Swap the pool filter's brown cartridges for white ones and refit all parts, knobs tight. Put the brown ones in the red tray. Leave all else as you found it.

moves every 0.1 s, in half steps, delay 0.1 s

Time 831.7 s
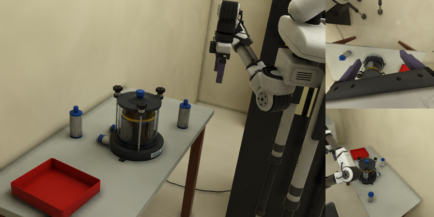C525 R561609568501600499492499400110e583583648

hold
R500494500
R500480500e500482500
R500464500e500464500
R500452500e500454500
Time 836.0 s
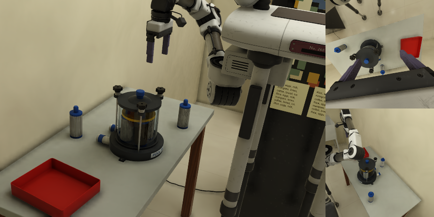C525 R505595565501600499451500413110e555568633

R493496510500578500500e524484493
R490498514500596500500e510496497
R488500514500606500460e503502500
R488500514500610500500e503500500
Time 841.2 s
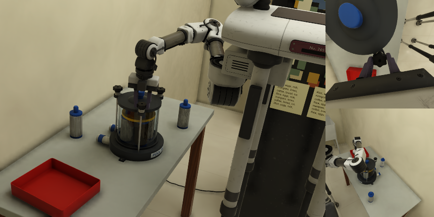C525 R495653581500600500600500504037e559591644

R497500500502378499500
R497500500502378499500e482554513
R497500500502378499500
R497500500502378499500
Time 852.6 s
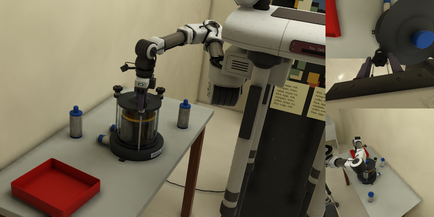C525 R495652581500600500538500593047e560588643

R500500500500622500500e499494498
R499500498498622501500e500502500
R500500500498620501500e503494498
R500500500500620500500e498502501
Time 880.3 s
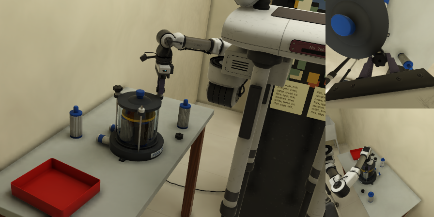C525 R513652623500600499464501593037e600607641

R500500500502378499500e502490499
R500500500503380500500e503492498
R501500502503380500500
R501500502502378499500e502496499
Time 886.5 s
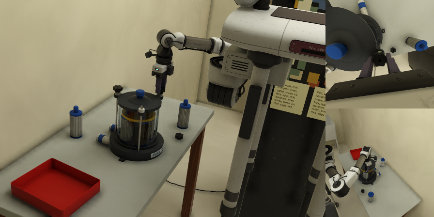C525 R513652623499600499524501597037e601606641

R500500500503378498500
R500500500503378498500e496494501
R501500502503378498500e497494500
R501500502502380499500
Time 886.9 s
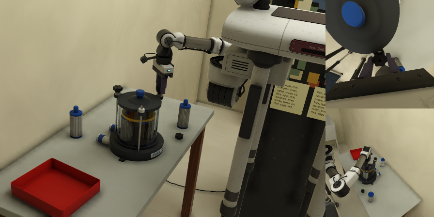C525 R513652623500600499440500580037e601606641

R501500502502380499500e502494499
R500500500502378499500e502490499
R500500500502378499500
R500500500502378499500e502494499
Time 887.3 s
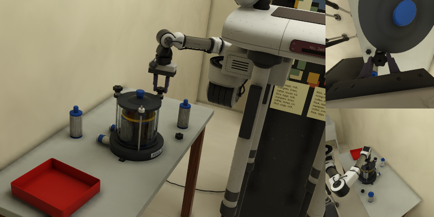C525 R513652623500600500400500506037e600607641

R500500500500378500500
R500498500502380499500e498504501
R500500500502380499500e503488498
R500500500502378499500
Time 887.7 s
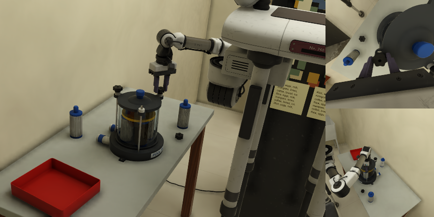C525 R513652623499600500431499427037e601606641

R500500500502386499500
R500500500500426497500
hold
hold
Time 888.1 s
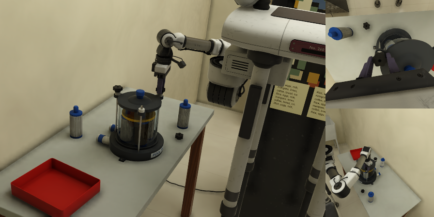C525 R513652623499600499479499402037e600609641

R500500500502500499500
R500500500502500499510
hold
hold
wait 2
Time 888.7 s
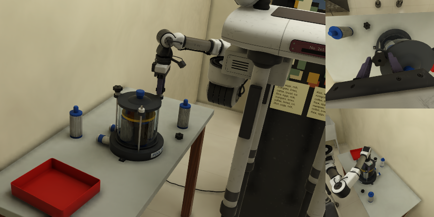C525 R513652623500600500479500402047e600609641

hold
R501500502500508500500
R500500500500548500500
R500500500501592502500
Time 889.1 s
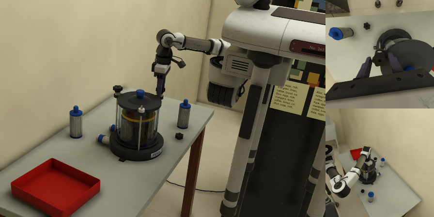C525 R513652623500600500466500406047e600608641

R500500500501616502500
R500500500498622501500e509454489
R500498500498622501500
R500500500500620503500
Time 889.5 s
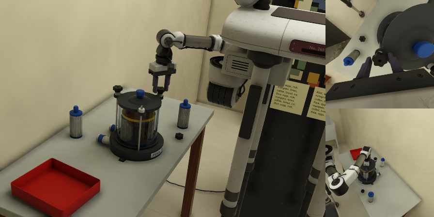C525 R513652623500600500407500464047e601599639

R500500500500620503500
R500500500498622501500
R500500500500622500500
R500500500500620500500
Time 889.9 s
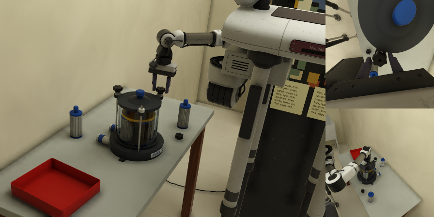C525 R513652623500600500413500549047e602590636

R500500500500620503500e503488493
R500500500500622503500e503498498
R500500500500622503500e502512503
R500500500500622500500
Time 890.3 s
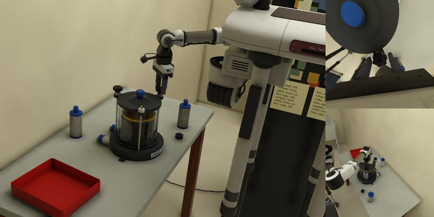C525 R513652623500600500481500598047e602588636

R500500500500620500500e498500501
R500500500500620500500e500498500
R500500500500622503500e504510502
R500500500500622503500e502500499
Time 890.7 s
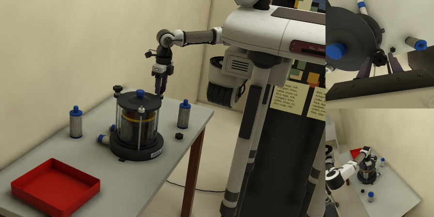C525 R513652623500600500563500577047e602588635

R500500500500620500500e503498500
R500500500500620500500e497496500
R500500500500622500500e501502502
R500500500500622503500e500504500
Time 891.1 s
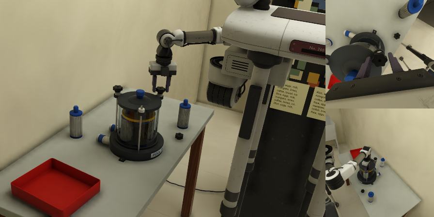C525 R513652623500600500600500501047e602588635

R500500500500622503500e502492496
R500500500498612501460e500502500
R500500500500572500460e498510504
R500500500500528500460
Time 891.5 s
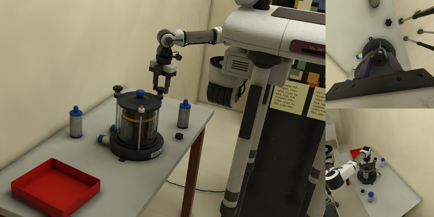C525 R513652623500600500575500433044e602589636

R500500500500506500460
R500500500500500500490
R500500500500500500490
R500500500500492500490
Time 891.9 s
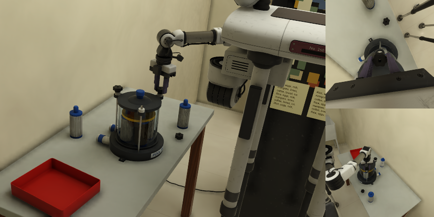C525 R513652623500600500573501432037e602589636

R500500500500450500500
R500500500499406498500
R500500500500384497500
R500498500500380497500
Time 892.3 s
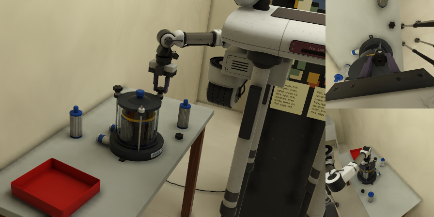C525 R513652623500600500598500480037e602594638

R500498500500378497500e496544515
R502498499500378497500
R502498499500378497500
R502500499500378497500
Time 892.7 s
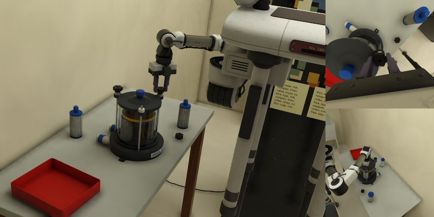C525 R513652623499600500578501563037e601603640

R502500499500380497500e495520506
R502500499500380497500e498500501
R503500500502378499500
R503500500503378498500e497496500
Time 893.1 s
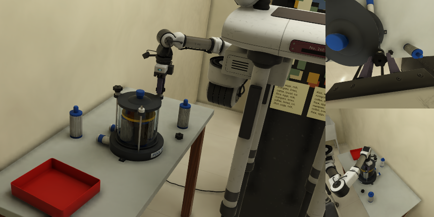C525 R513652623499600499502501600037e601607641

R503500500503378498500e499488498
R503498500503378498500
R501500502503378498500e496496501
R501500502504380499500e499490498
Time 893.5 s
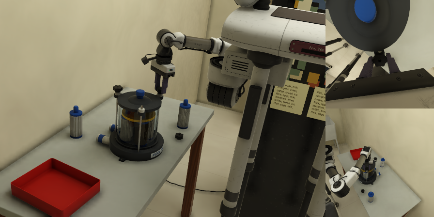C525 R513652623500600499424501565037e600607641

R501498502504380499500
R501498502503378500500e503494498
R501498502503378500500e503494498
R501498502503378500500e502498499
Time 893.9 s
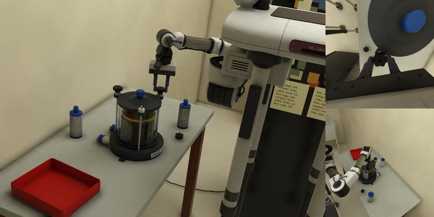C525 R513652623500600499401500484037e600606641

R501498502502378499500e502494499
R501498502502380499500e500500500
R501498502502380499500
R501498502502386499500
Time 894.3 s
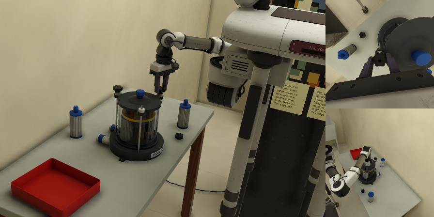C525 R513652623500600499449499414037e600608641

R500500500502426499500
hold
hold
hold
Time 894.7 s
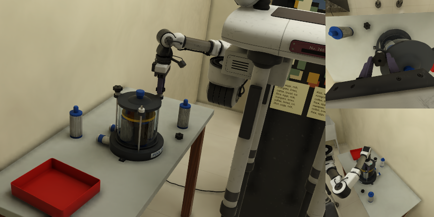C525 R513652623500600499479499402037e600611642

R500500500502500499510
hold
hold
hold
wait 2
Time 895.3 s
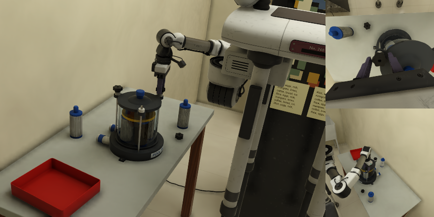C525 R513652623500600500479500402047e599611642

R501500502501526502500
R500500500500572503500
R500500500498606501500
R500500500498618501500
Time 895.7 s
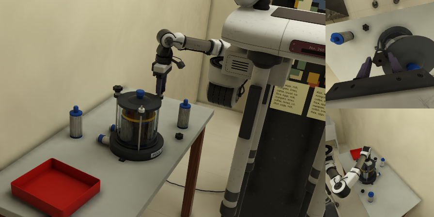C525 R513652623499600500448500414047e600607641

R500500500500622500500e506456491
R500500500500622500500
R500498500500622503500
R500500500500620503500
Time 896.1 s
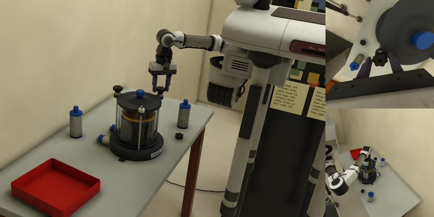C525 R513652623500600500401500485047e602599639

R500500500498620501500
R500500500498622501500
R500500500501622502500e502448482
R500500500501620502500e502470489
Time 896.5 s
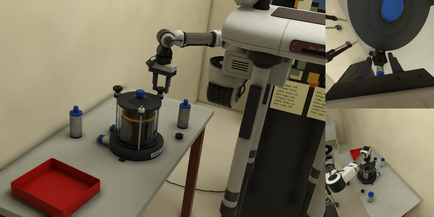C525 R513652623500600500425500566047e602589636

R500500500498620501500e502490496
R500500500498622501500e502508503
R500500500500622500500e498500501
R500500500501620502500e500494497
